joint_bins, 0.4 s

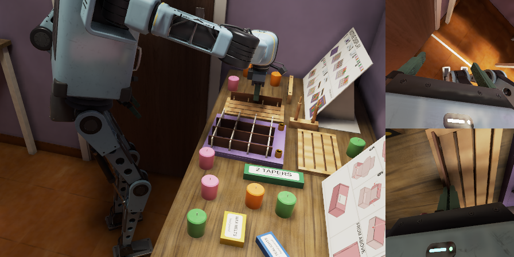R joints 85 29 -91 75 -104 75 83, 537 -192 842, 1 0 -100, -59 -81 0, 3. L joints -36 8 -10 109 0 -25 3, 138 196 638, 52 -16 -84, -18 -98 7, 110. Torso joints 491. Base. Camera -141 -1168 1447, 32 77 -55, 93 -37 3

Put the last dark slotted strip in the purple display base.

142 167 127 183 134 139 143 0 128 128 128 129 128 128 128 255 128 128 128 128
